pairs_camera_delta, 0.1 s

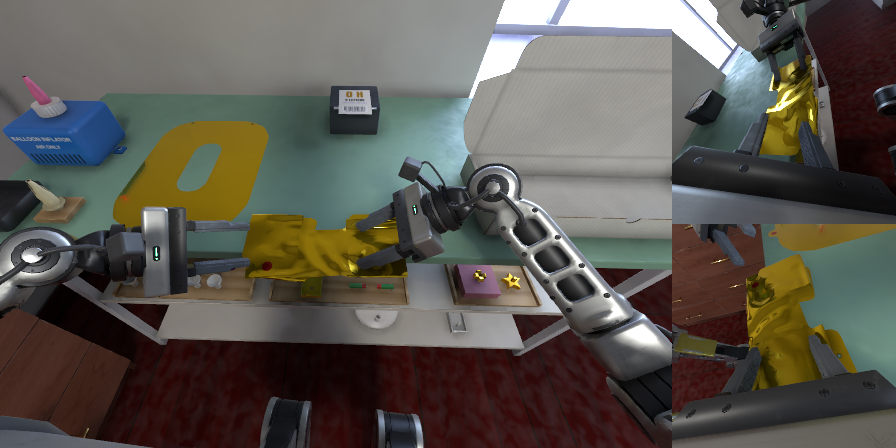R 49 33 478, -77 39 51, 3 -78 63, 67. L -144 31 421, 84 -3 54, -2 100 9, 43. Base. Camera 405, 0 -64 -77

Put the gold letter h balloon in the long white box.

R: position x=+0 y=+2 z=+1 rotation rx=-0.4 ry=+0.2 rz=-0.2 grip=-1 | L: position x=-7 y=+25 z=-1 rotation rx=+8.5 ry=+0.4 rz=-0.3 grip=+6 | base forward=+0 left=+0 turn_left=+0.0
